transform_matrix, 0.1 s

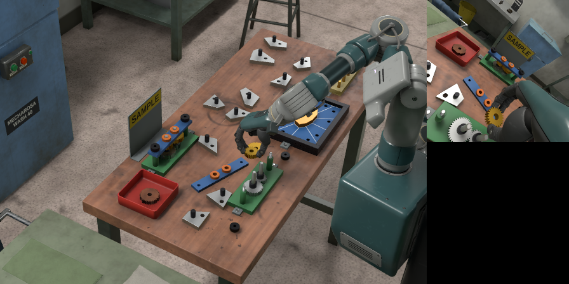R 447 -46 123, -1 1 -100, 98 19 -1, 26, tips 15 27 124, 24 68 125, 6 68 125, -10 43 56, -22 42 51. Base. Camera -361 1112 1347, 48 -59 -65, -76 -65 3
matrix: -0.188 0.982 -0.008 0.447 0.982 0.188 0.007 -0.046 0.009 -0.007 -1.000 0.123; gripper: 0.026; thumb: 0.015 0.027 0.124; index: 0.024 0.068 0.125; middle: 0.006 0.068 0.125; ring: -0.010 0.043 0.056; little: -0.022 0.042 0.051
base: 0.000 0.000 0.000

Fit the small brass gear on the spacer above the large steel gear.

matrix: -0.187 0.982 -0.021 0.421 0.982 0.187 0.003 -0.025 0.007 -0.020 -1.000 0.115; gripper: 0.011; thumb: 0.017 0.043 0.119; index: 0.023 0.060 0.123; middle: 0.006 0.061 0.123; little: -0.022 0.042 0.050
